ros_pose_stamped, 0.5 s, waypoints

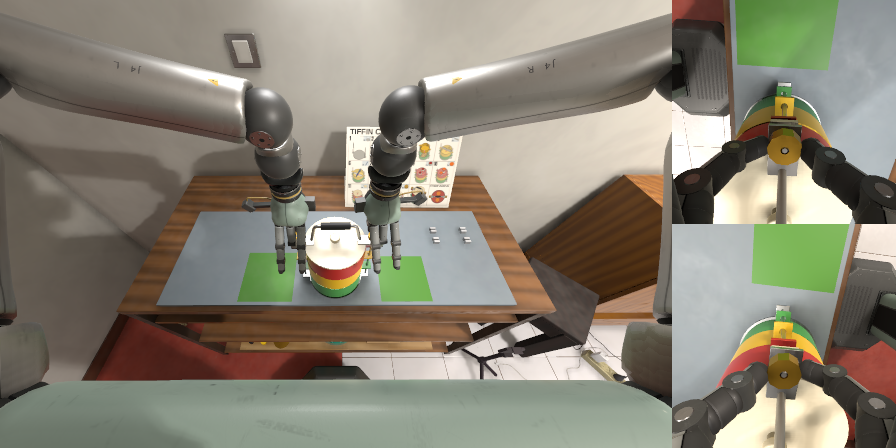R 459 -95 232, -1 1 -100, -98 -20 1, 21, tips 0 -20 144, 23 95 135, 0 18 146, -23 96 135. L 456 97 232, 0 0 -100, 100 -1 0, 21, tips 0 21 145, 23 -94 136, 0 -18 146, -23 -94 137. Base. Head 0 52. Camera 131 0 697, 61 0 -79, 0 -100 0
right_pose: {position: {x: 0.4591, y: -0.0950, z: 0.2321}, orientation: {x: 0.773, y: -0.634, z: -0.006, w: 0.001}}
right_gripper: {position: 0.0211}
right_thumb: {thumb_x: 0.0000, thumb_y: -0.0204, thumb_z: 0.1444}
right_index: {index_x: 0.0230, index_y: 0.0955, index_z: 0.1352}
right_middle: {middle_x: 0.0000, middle_y: 0.0185, middle_z: 0.1461}
right_ring: {ring_x: -0.0230, ring_y: 0.0962, ring_z: 0.1347}
left_pose: {position: {x: 0.4560, y: 0.0966, z: 0.2319}, orientation: {x: -0.712, y: -0.702, z: -0.001, w: 0.001}}
left_gripper: {position: 0.0206}
left_thumb: {thumb_x: 0.0000, thumb_y: 0.0206, thumb_z: 0.1446}
left_index: {index_x: 0.0230, index_y: -0.0945, index_z: 0.1361}
left_middle: {middle_x: 0.0000, middle_y: -0.0178, middle_z: 0.1461}
left_ring: {ring_x: -0.0230, ring_y: -0.0938, ring_z: 0.1367}
base: {forward: 0.0000, left: 0.0000, turn_left: 0.000}
head: {pan: -0.001, tilt: 0.907}

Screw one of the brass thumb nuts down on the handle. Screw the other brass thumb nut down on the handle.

right_pose: {position: {x: 0.4583, y: -0.0953, z: 0.2323}, orientation: {x: 0.379, y: -0.925, z: -0.004, w: 0.001}}
right_gripper: {position: 0.0060}
right_thumb: {thumb_x: 0.0000, thumb_y: -0.0100, thumb_z: 0.1411}
right_index: {index_x: 0.0230, index_y: 0.0871, index_z: 0.1408}
right_middle: {middle_x: 0.0000, middle_y: 0.0024, middle_z: 0.1401}
right_ring: {ring_x: -0.0230, ring_y: 0.0882, ring_z: 0.1404}
left_pose: {position: {x: 0.4562, y: 0.0964, z: 0.2326}, orientation: {x: -0.960, y: -0.281, z: 0.000, w: 0.003}}
left_gripper: {position: 0.0056}
left_thumb: {thumb_x: 0.0000, thumb_y: 0.0090, thumb_z: 0.1407}
left_index: {index_x: 0.0230, index_y: -0.0862, index_z: 0.1414}
left_middle: {middle_x: 0.0000, middle_y: -0.0014, middle_z: 0.1397}
left_ring: {ring_x: -0.0230, ring_y: -0.0870, ring_z: 0.1414}
head: {pan: 0.001, tilt: 0.907}
